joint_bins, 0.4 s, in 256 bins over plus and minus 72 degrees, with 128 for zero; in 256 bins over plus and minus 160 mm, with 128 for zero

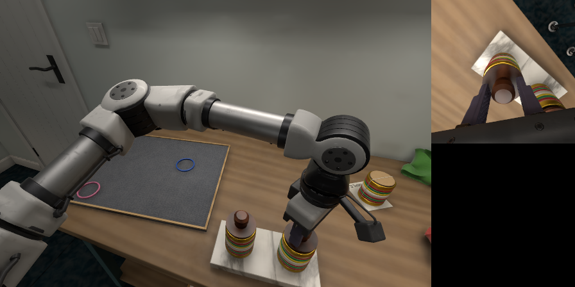R joints 3 106 88 96 74 91 22, 563 -411 135, 1 1 -100, -86 52 -1, 41. Torso joints 581. Base. Camera 285 -335 538, 75 29 -60, 34 -94 -2

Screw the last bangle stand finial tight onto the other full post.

128 134 133 128 123 122 47 94 128 128 128 128
